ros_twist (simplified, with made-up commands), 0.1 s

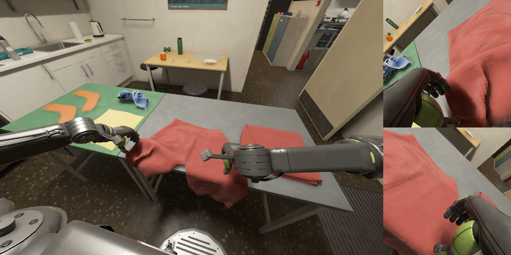R 386 -35 885, 0 1 -100, 99 14 0, 51, tips 15 14 125, 21 80 125, 4 80 125, -12 80 121, -27 82 109. L 383 385 860, 0 0 -100, -100 9 0, 50, tips 15 -14 124, 21 -79 125, 4 -79 125, -12 -80 122, -28 -82 109. Base. Head 15 44. Camera 101 23 1329, 70 19 -69, 26 -97 0

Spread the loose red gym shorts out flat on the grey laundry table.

right_twist: {linear: {x: 0.003, y: -0.001, z: 0.153}, angular: {x: 0.00, y: 0.00, z: 0.00}}
right_gripper: {position: 0.051}
right_thumb: {thumb_x: 0.000, thumb_y: 0.000, thumb_z: 0.000}
right_index: {index_x: 0.000, index_y: 0.000, index_z: 0.000}
right_middle: {middle_x: 0.000, middle_y: 0.000, middle_z: 0.000}
right_ring: {ring_x: 0.000, ring_y: 0.000, ring_z: 0.000}
right_little: {little_x: 0.000, little_y: 0.000, little_z: 0.000}
left_twist: {linear: {x: 0.001, y: -0.001, z: 0.131}, angular: {x: 0.00, y: 0.00, z: 0.00}}
left_gripper: {position: 0.050}
left_thumb: {thumb_x: 0.000, thumb_y: 0.000, thumb_z: 0.000}
left_index: {index_x: 0.000, index_y: 0.000, index_z: 0.000}
left_middle: {middle_x: 0.000, middle_y: 0.000, middle_z: 0.000}
left_ring: {ring_x: 0.000, ring_y: 0.000, ring_z: 0.000}
left_little: {little_x: 0.000, little_y: 0.000, little_z: 0.000}
cmd_vel: {linear: {x: 0.000, y: 0.000}, angular: {z: 0.00}}
head: {pan: 0.00, tilt: 0.00}
